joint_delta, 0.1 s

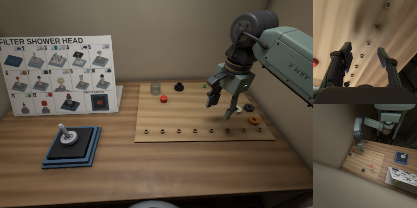R joints 92 107 -69 110 -66 103 -88, 578 -230 112, 0 1 -100, -93 -37 0, 58. Torso joints 590. Base. Head -3 43. Camera 239 -4 464, 72 -4 -69, -5 -100 0

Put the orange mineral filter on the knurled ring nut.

R514497463426462497257500
